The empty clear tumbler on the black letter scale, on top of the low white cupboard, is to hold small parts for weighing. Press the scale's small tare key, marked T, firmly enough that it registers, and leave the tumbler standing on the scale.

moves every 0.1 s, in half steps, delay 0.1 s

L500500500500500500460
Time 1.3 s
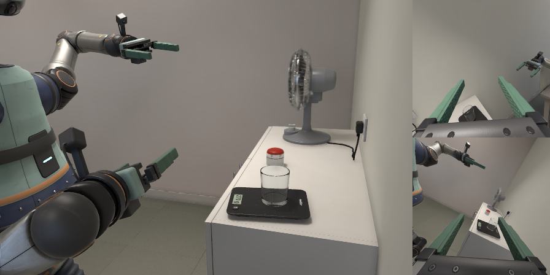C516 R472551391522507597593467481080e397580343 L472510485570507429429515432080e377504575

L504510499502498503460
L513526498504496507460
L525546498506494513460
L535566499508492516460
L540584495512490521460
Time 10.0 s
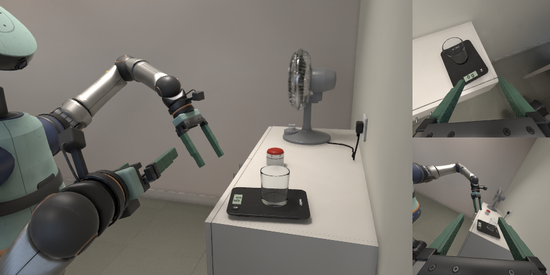C516 R472551392522507597593467481080e407595340 L500584476548581466442500419080e430526555

hold
hold
hold
hold
hold
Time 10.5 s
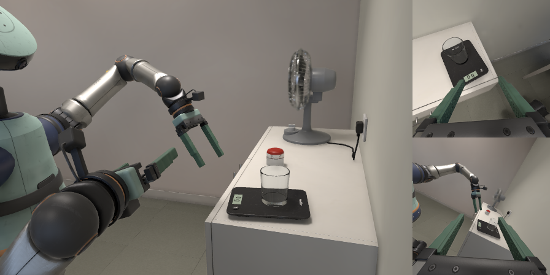C516 R472551391522507597593467481080e407595340 L500584476548581466442500419080e430526555

done
